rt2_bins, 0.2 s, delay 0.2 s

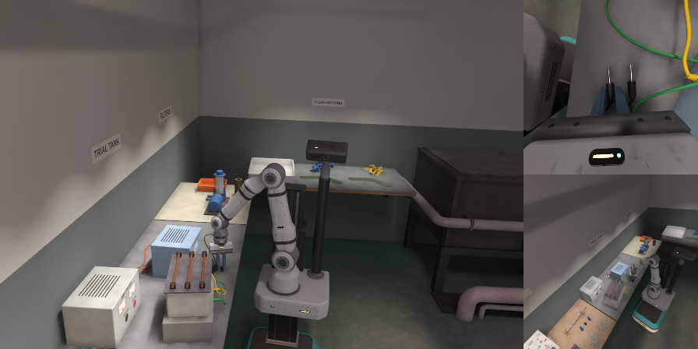R 73 -306 14, 24 11 -97, 40 -91 0, 15. Base. Camera 1695 119 1048, -94 -14 -31, -16 99 4

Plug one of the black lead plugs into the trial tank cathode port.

0 129 129 141 128 128 125 255 128 128 128
